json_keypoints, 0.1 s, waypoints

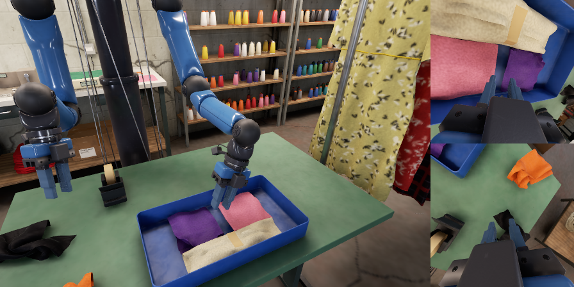R 540 -222 166, 34 -4 -94, 70 -66 28, 30. L 648 170 56, 9 -38 -92, 0 -92 38, 29. Base. Camera 1115 -57 548, -79 36 -49, 42 91 -1
{"right": {"points": [499.1, -217.6, 278.3, 522.7, -205.3, 158.6, 557.4, -238.4, 172.5]}, "left": {"points": [637.6, 215.4, 166.0, 648.1, 147.0, 64.9, 648.1, 192.3, 46.2]}, "base": [0.0, 0.0, 0.000]}

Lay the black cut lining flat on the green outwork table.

{"right": {"points": [497.8, -210.8, 278.6, 519.2, -202.7, 158.2, 555.2, -234.0, 172.9]}, "left": {"points": [635.5, 221.2, 181.4, 645.7, 153.6, 79.7, 645.6, 199.0, 61.3]}, "base": [0.1, -0.2, 0.000]}
